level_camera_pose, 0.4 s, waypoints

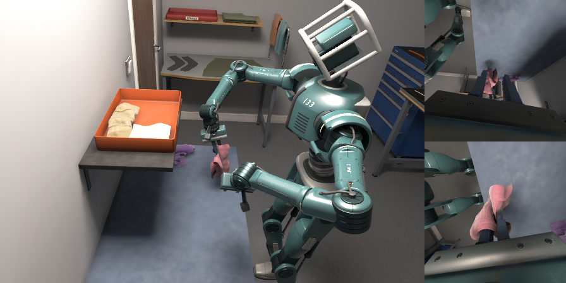R 78 831 1147, 29 95 -7, -96 29 -3, 9. L 113 753 819, -10 81 58, -99 -12 -2, 35. Base. Camera 1028, 3 56 83, 100 -6 0
R520708537529595493404529497009 L528688455490581558401488498035 B500500500

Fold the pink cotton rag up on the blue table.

R519706537527596493404526497005 L526707466490565575400493493032
